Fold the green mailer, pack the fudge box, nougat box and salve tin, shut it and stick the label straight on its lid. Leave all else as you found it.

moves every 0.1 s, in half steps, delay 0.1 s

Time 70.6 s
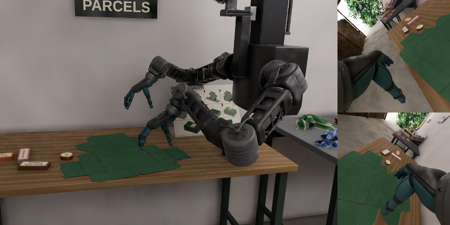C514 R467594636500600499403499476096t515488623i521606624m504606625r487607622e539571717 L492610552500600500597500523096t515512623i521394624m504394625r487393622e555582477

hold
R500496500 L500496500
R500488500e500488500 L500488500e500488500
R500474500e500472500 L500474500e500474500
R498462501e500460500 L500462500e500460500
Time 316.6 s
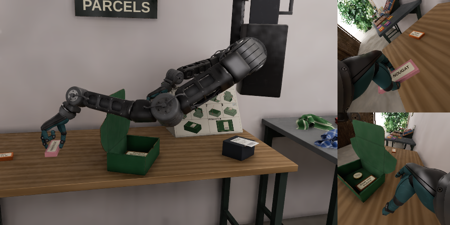C514 R484604653500591458401496490071t515488623i515605624m506544574r490540566e581544729 L392615553500600500599500515022t515479624i515428625m506455563r490457556e501570524

L558502466500504500500
L594504446500506500500
L610502445500508500500
L608498458500510500500
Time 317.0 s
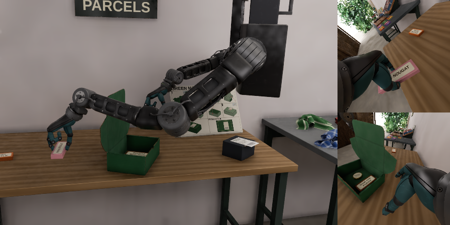C514 R484605653500591458401496490071t515488623i515605624m506544574r490540566e581544729 L402615547500600500599500513022t515479624i515428625m506455563r490457556e510577514

L606498465499510498500
L609500468499508498500
L613500471499508498500e582502418
L613500484501510497500
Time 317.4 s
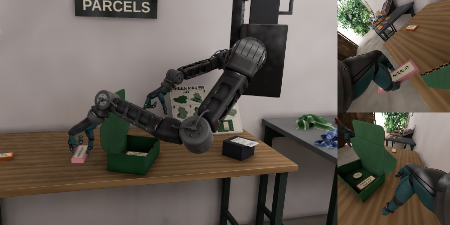C514 R484604653500591458401496490071t515488623i515605624m506544574r490540566e581544729 L425615539499600500600501506022t515479624i515428625m506455563r490457556e527583496

L612500501501510497500
L606502526501510497500
L594504555500512500500
L575504580500512500500
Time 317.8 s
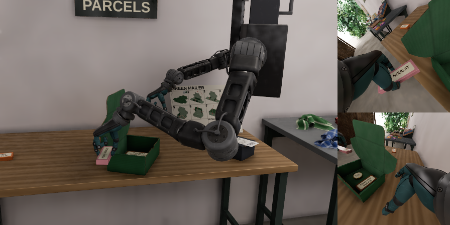C514 R484605653501591458401496490071t515488623i515605624m506544574r490540566e581544729 L448615539500600500600500499022t515479624i515428625m506455563r490457556e543582483

L555504597499510498500
L537502606499508498500
L526502611500508500500
L521504613502510499500
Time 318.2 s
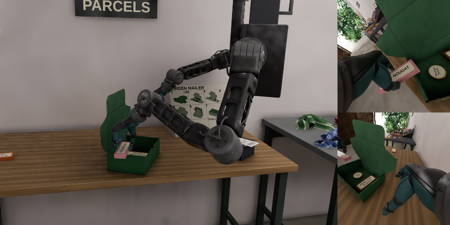C514 R484605653500591458401496490071t515488623i515605624m506544574r490540566e581544729 L460616558500600500600500492022t515479624i515428625m506455563r490457556e544588489

L519504614501510497500
L518504612499508498500
L519502614500508500500e471518579
L519502614500508500500e473514578
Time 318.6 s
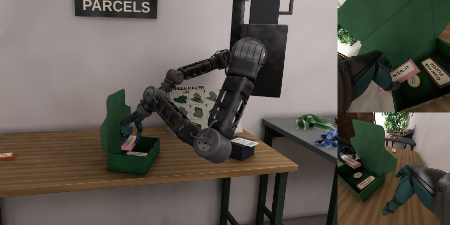C514 R484605653500591458401496490071t515488623i515605624m506544574r490540566e581544729 L464616581501600500599499486022t515479624i515428625m506455563r490457556e538594505

L518502612500508500500e476512582
L516502592500506500500e483508569
L508500550
L502500512
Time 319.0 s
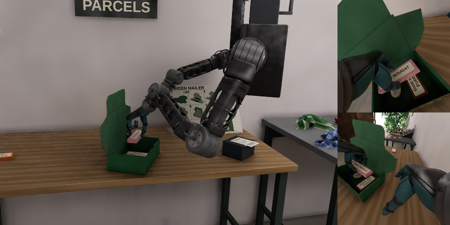C514 R484605653501591458401496490071t515488623i515605624m506544574r490540566e581544729 L468617604500600499598499480022t515479624i515428625m506455563r490457556e533596522

hold
hold
hold
hold
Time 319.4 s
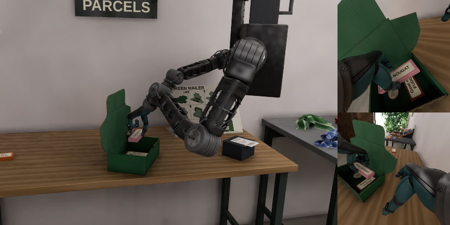C514 R484605653500591458401496490071t515488623i515605624m506544574r490540566e581544729 L468617605500600500598499480022t515479624i515428625m506455563r490457556e533596523

hold
hold
hold
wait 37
L499536498
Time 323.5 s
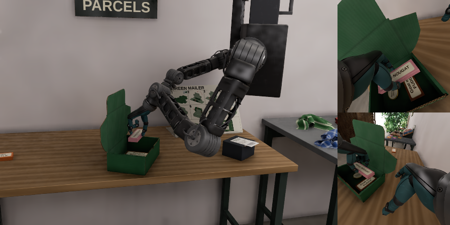C514 R484605653500591458401496490071t515488623i515605624m506544574r490540566e581544729 L468617605500600500598499480022t515479624i515428625m506455563r490457556e533596523

L497574497
L499594496500502500500
R500500500 L499586496
L497566497
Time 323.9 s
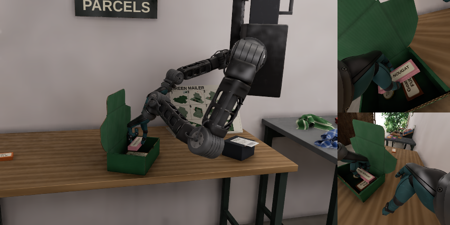C514 R484605653500591458401496490071t515488623i515605624m506544574r490540566e581544729 L468629605501600500598499480022t515479624i515428625m506455563r490457556e536598521

L499546498t501485497i501515497
L500524500t500495499i500505499
Lt500501500i500499500
Lt501503500i501497500
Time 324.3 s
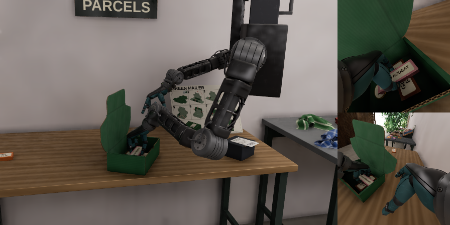C514 R484605653500591458401496490071t515488623i515605624m506544574r490540566e581544729 L468639605500600500598500479023t515479624i514427625m506455563r490457556e539598521

Lt501504500i501495500
Lt500508500i500492500m500501505r500502504
Li500494500m500500506r500501505
Lt500504500m500500506r500501505
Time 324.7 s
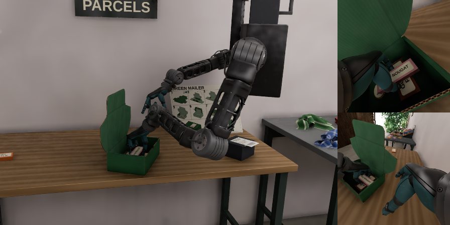C514 R484605653500591458401496490071t515488623i515605624m506544574r490540566e581544729 L468640605500600500598500479030t516484624i515422625m506455564r490457556e539599521

Lt500501500m500500506r500501506
Lm500501505r500501505
Lm500501504r500501504
hold
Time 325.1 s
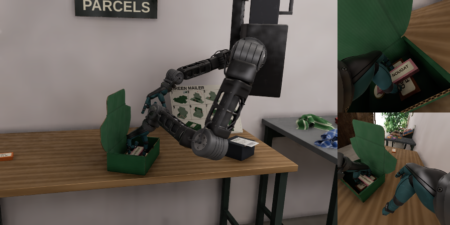C514 R484605653500591458401496490071t515488623i515605624m506544574r490540566e581544729 L468640605500600500598500479036t515488624i515419625m506456572r490459564e539599521

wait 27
Ri503501500m499501511
Ri506501500m498514535
Ri507501500m499537547
Ri506501500m501558538
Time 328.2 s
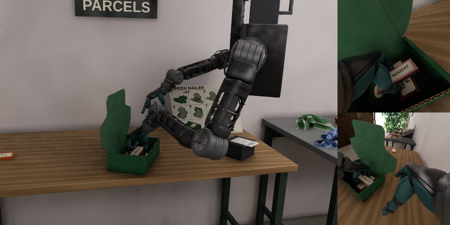C514 R484605653500591458401496490071t515488623i518605624m505544588r490540566e581544729 L468639605500600500598500479035t515488624i515418625m506457574r490460566e539599521

Rm502545517
Rm501527502
Rm500512499
Rm500507500
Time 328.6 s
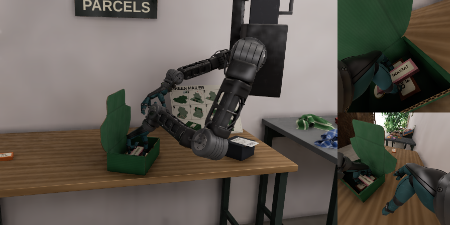C514 R484605653500591458401496490096t515488623i524606624m506600625r490540566e581544729 L468639605500600500598500479035t515488624i515418625m506457574r490460566e539599521

hold
L500498500
L501476502
Rt500504501i500498501m500497500 L501442502e485494499
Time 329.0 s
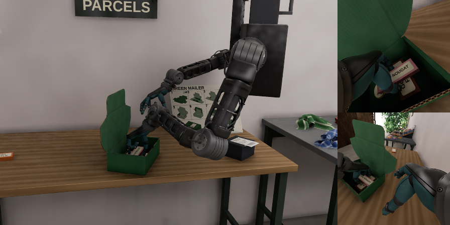C514 R484605653500591458401496490096t515488623i524606624m506607625r490540566e581544729 L468639605500600500598500479035t515488624i515418625m506457574r490460566e539599521

R489472493503502501500t500518502i500488501m500488500 L498414501e477490499
R475434481507506502500 L496404495t500502500i500498500e475490500
R464408474511508501500t500514501i500488500m500488500 L494414468506504498500t500514500i500486500e485488473
R461402471511510501500t500510500i500489500m500488500 L491436434511508496500t500522500i500477499
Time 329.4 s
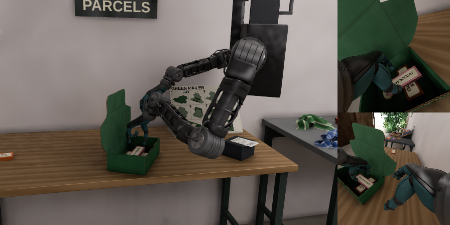C514 R482599652499592460400495492079t515502625i524596626m506597625r490540566e579543729 L468624604500600500598500479036t515488624i515418625m506457574r490460566e535597521

R461404466511510501500t500512500i500488500m500488500 L491460402517512494500t500521499
R462408462511510501500t500513500i500488500m500488500 L489474392519514494500i500489498
R458416455513510500500t500511500i500488500m500488500 L487480391519516494500
R452426444513512500500t500509500i500488500m500488500e413470455 L487480391519516494500
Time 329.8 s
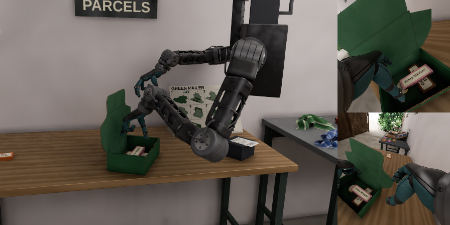C514 R474579645496594467400495499052t515515625i524582625m506583625r490540566e568538725 L466614587503599511596500472070t515511623i515395624m506457574r490460566e538593504

R451442428512512498500t500508500i500489500m500488500e405468441 L487480391519514494500
R450458418513512496500t501506498i500497499m500497499r500500499e403470429 L487480391521514493500
R450470411513512496500t500500499i500498500m500498500e401474413 L487482391521514493500
R448476408513512496500t501506498i499496499m500496499e410472406 L487480391520514496500
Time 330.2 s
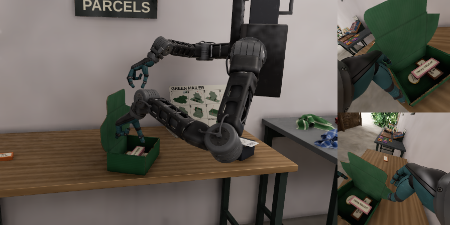C514 R464567632495597476400497507029t515525625i524569625m506570625r490540566e549532714 L464610566510597523592500461071t515512623i515394623m506457574r490460566e545583483

R448480408513512496500t501517496i499490498m500490497r500500498 L487480391520514496500e536458450
R449480409513514496500t500498501i500499500m500499500r500500499 L488480392521514493500e531472467
R446488421511512496500t500501500i500499500m500498500r500500501 L491486423515510495500e520484483
R443502435508510497500t499491503i501504502m500504502
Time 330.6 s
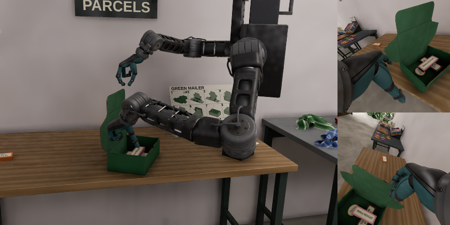C514 R454562613497599486401499516012t516536622i523563624m506564623r490540564e531527692 L461606543516592535588503452071t515512623i515394623m506457574r490460566e553573471

R458508463506506498500i500502501 L501500497502502499500
R483506487t500496501 L501502504
R497502499
hold
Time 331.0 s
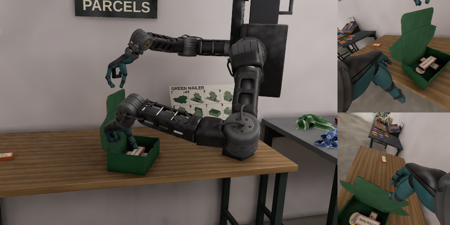C514 R446562604499600490402501521025t515527625i524567626m506567625r490540566e525525678 L461605539517591538587504450071t515512623i515394623m506457574r490460566e554572470

hold
hold
hold
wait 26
R500520500
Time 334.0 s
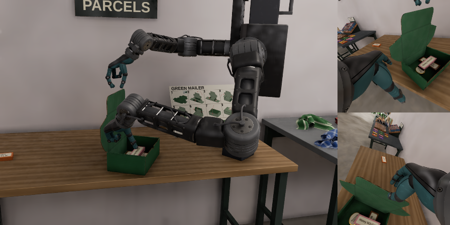C514 R446563604498599490402500520026t515526625i523567626m506568625r490540566e525525678 L461605539518591538587504450071t515512623i515394623m506457574r490460566e554572470

R500538500
R502550499
R501544497
R502530499
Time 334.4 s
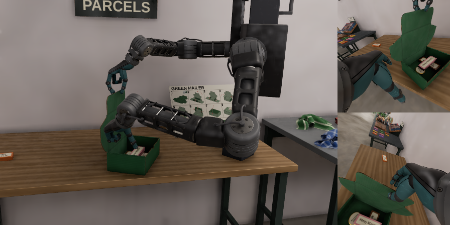C514 R446570604498599490402500520026t515526625i523567626m506568625r490540566e525528678 L461605539518591538587504450071t515512623i515394623m506457574r490460566e554572470

hold
hold
Rt500506500i500494500m500495500
hold
Rt500506500i500494500m500495500
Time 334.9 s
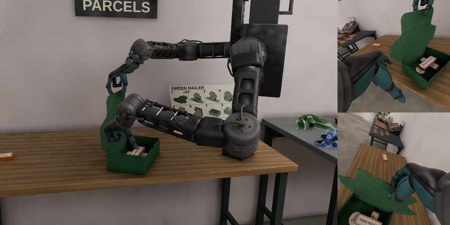C514 R446573604498599490402500520024t515527625i523566626m506567625r490540566e526530679 L461605539518591538587504450071t515512623i515394623m506457574r490460566e554572470

Rt500505500i500494500m500495500
Rt500505500i500494500m500495500
Rt500505500i500494500m500495500
Rt500505500i500493500m500495500
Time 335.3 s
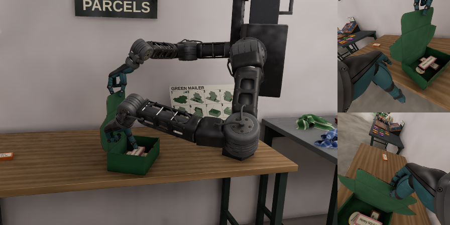C514 R446573604498599490402500520010t515534625i524558626m506560625r490540566e526530679 L461605539518591538587504450071t515512623i515394623m506457574r490460566e554572470

Rt500505500i500494500m500495500
Rt500505500m500495500
Rt500502500i500496499m500499500
Rt501516494i498490496m500494496r500500499
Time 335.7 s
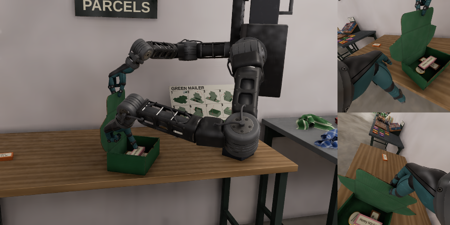C514 R446572604498599490402500520001t515538625i524553627m506554626r490540566e526530679 L461605539518591538587504450071t515512623i515394623m506457574r490460566e554572470

Rt503529485i495484492m499488492r500500497
Rt505538478i493479490m498484490
Ri495479489m498485491r500500497
Ri498478489r500500497
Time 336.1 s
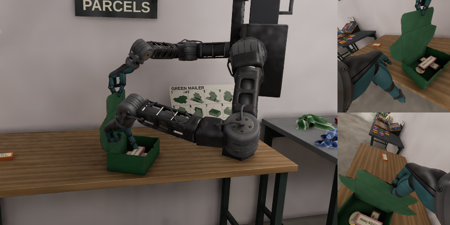C514 R446573604498599490402500520000t514540624i519552626m507552624r490540564e526530679 L461605539518591538587504450071t515512623i515394623m506457574r490460566e554572470

Ri494479489
Ri493480490r500500497
hold
Rr500501497
hold
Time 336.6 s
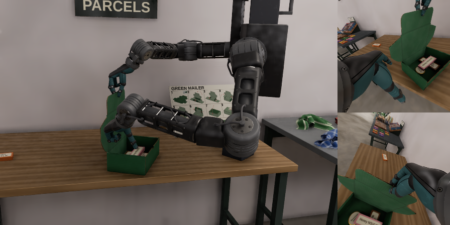C514 R446573604498599490402500521000t517540624i525551626m508552624r490540560e526530679 L461605539518591538587504450071t515512623i515394623m506457574r490460566e554572470

R500500500501500502500
R506500498503500516500r500501498
R514500497506500530500
R520502496508498535500e508498523
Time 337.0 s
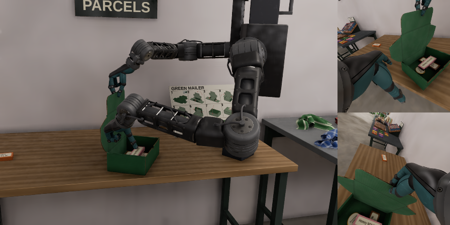C514 R446573604494599491402496521000t517540624i525551626m508552624r490542557e526530679 L461605539518591538587504450071t515512623i515394623m506457574r490460566e554572470

R520504496508500535500
R518506496508500537500
R520508496508500537500
R520510496510498537500
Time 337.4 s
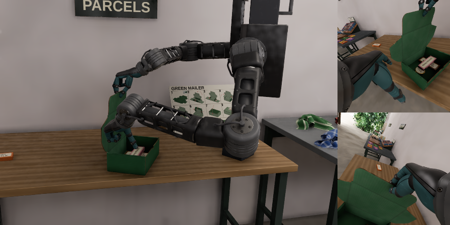C514 R449573603468595496407470520000t517541624i526552626m508553624r490542556e527531684 L461605539518591538587504450071t515512623i515394623m506457574r490460566e554573470

R520514496510500537500
R520518496508500537500e501516497
R520522496508500537500t503535480i492478489r500501500e500516494
R520526496510500537500
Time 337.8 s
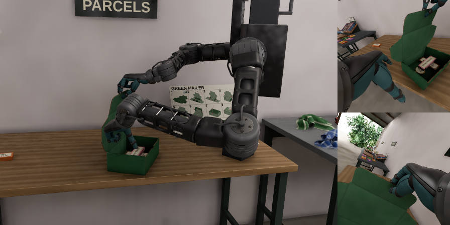C514 R452573602444583501418445518000t517542624i526553626m508553625r490542556e528534684 L461605539518591538587504450071t515512623i515394623m506457574r490460566e554572470

R520532496510500537500
R520538496510500537500t504534481i493476488m496483490
R518544496509500535500
R516548497509500535500
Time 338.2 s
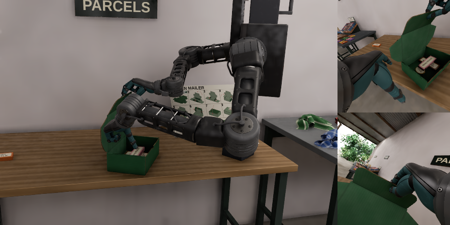C514 R456576601424565505436424514000t517542623i524553626m508554625r490543556e528539682 L461605539518591538587504450071t515512623i515394623m506457574r490460566e554572470

R512548498509500535500e507558477
R508550499510500537500e514570479
R506550500509500535500e520576477
R503548501509500535500e520570472
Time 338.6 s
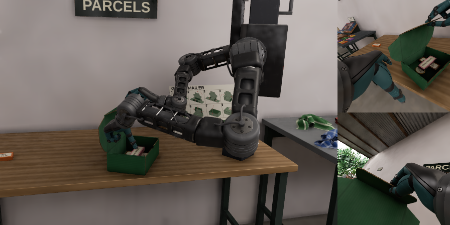C514 R458583601410542508459409509000t517541624i524553626m508553624r490543556e529549678 L461605539518591538587504450071t515512623i515394623m506457574r490460566e554573470

R498550501509502535500e523568467
R492550503510502537500e523566463
R491550503509500535500e526564458
R487548504509500535500t504536479i494478489m497484491e528560451
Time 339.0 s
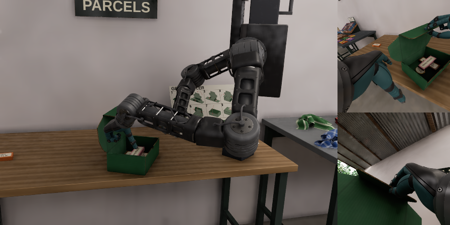C514 R458590601402516510485401504000t516540624i524552626m508553624r490543556e534563671 L461605539518591538587504450071t515512623i515394623m506457574r490460566e554573470

R487544504508500529500t503529486i496483493m497488494e528554451
R497522503504502505500t501510496i499494498m499496498e522534491
R509496501497502478500t501499500i501500500m502500500e517510539
R514476504494502464500t502496501i503502500m502502500e510492562
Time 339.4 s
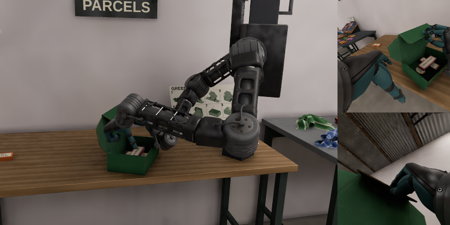C514 R456595601401495510505400500000t514540624i519554627m505555625r490543556e539573664 L460605539518591538587504450071t515512623i515394623m506457574r490460566e554572470

R513468500493502460500t501495500i501504499m502504499e503482560
R508462499491502461500t500484500i501516499m501516500r500498504
R508460499492500463500t499495500i501508498m500508500r500499505
R520458496493500466500t499488500i500518497m498517500r500499505
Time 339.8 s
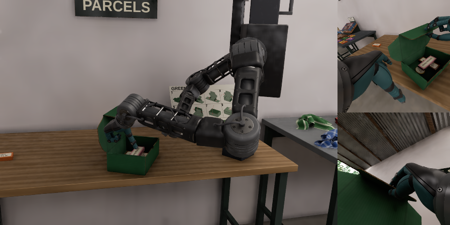C514 R459590601403522510479402505012t516533625i524560626m509561624r490543557e540570675 L461605539518591538587504450071t515512623i515394623m506457574r490460566e554573470

R531456492494500468500t499486500i500522496m498516500r500499505
R547458489494500475500i499516499m499512500r500499505
R553462489497500484500i500505501r500499504e501492515
R537478492499500492500i500497502
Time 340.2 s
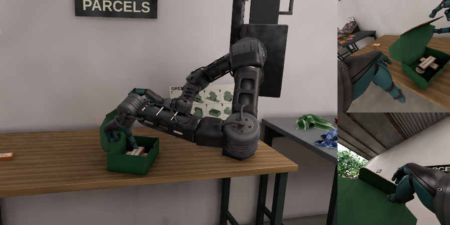C514 R465581600410543508458410509050t515517625i524584623m507580625r490541564e541568682 L461605539518591538587504450071t515512623i515394623m506457574r490460566e554573470

R514492497
Ri500498501
R500500500
Rm499500500
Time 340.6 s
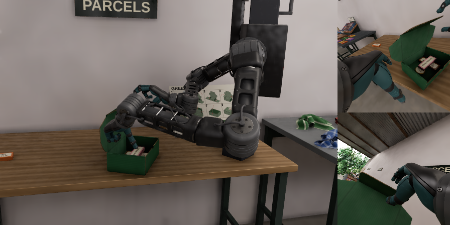C514 R470579599412546508454412509052t515513625i524581625m507580625r490540566e540567683 L461605539518591538587504450071t515512623i515394623m506457574r490460566e554573470

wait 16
Li501500500m500500501
Li503500501m499499514
Li506500501m498483537
Li507500501m499459548
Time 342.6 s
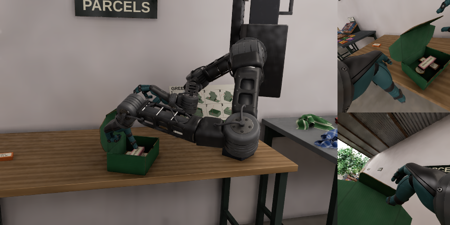C514 R470579599412546508454411509052t515513625i524580625m506581625r490540566e540567683 L461605539518591538587504450072t515512623i517394624m506457582r490460566e554573470

Lm501445535
Li503500500m502457515
Lm501472502
hold
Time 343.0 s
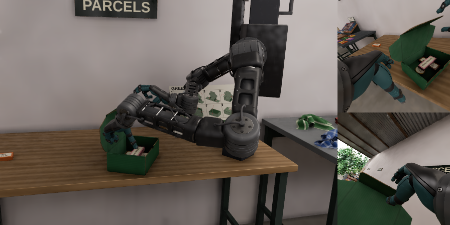C514 R470579599412546508454411509052t515513625i524580625m506581625r490540566e540567683 L461605539518591538587504450096t515512623i523396625m506403626r490460566e554573470

hold
hold
R501486521487500479500t500504500i500496500m500497501 L489492504501496497500t500494501i500502500m500503499
R503470541473498456500t500503500m500496501 L475482508504492494500t500484501i500511500m500512499
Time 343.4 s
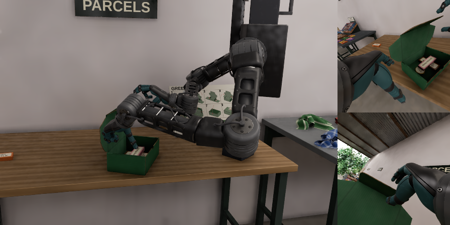C514 R470579599412547508453412510052t515513625i524580625m506580625r490540566e540567683 L461605539518591538587504451096t515512623i523397625m506394625r490460566e554573470

R504462556465496446500t501511498i499495499m500496499r500500499e525480563 L468476513506492494500t500484501m500512500
R502466558466496448500t500504500i500495500m500495500r500500501e525476563 L468478513506492494500t500487500m500513500
R501474565464494449500t500504500i500495500m500495500e533474569 L470478510504490494500t500487500i500508499m500513500
R498484577463492451500t499502500r500500501e547474579 L470478510504490494500t500486500i500512500m500512500
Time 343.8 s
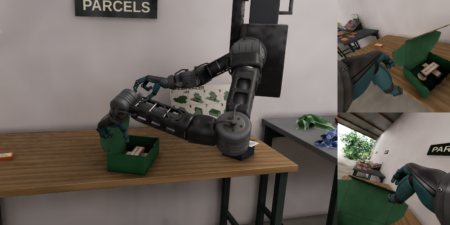C514 R471573609436576491425439526038t515521624i523574625m506575625r490540566e545564694 L454600541519588543590502456071t515495624i523408625m506408625r490460566e548572472

R493494593462488456500t500503500 L470478512504492494500t500485500i500513500m500512500
R487508606462484462500t501518496i499492498m500492497r500500497 L470478512506492494500t500489500i500512500m500512500
R482518611463482466500t500501500i500498500m500498500r500500499 L470478510506490494500t500493500i500512500m500512500
R478524611464482468500t501508499i500495500m500495499r500500499 L470478510504490494500t500499500i500505500m500505500
